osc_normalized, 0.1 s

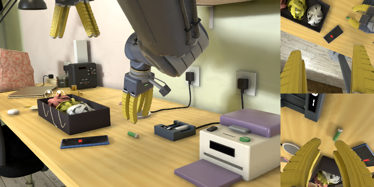R 801 -21 65, 26 21 -94, -91 37 -17, 33. L 741 150 326, 0 0 -100, -11 -99 0, 110. Camera -101 -339 337, 93 31 -20, 31 -95 -3

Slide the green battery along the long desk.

[-0.004, 0.036, -0.031, 0.060, 0.043, -0.075, 0.42, 0.000, 0.000, 0.000, 0.000, 0.000, 0.000, -1.00]
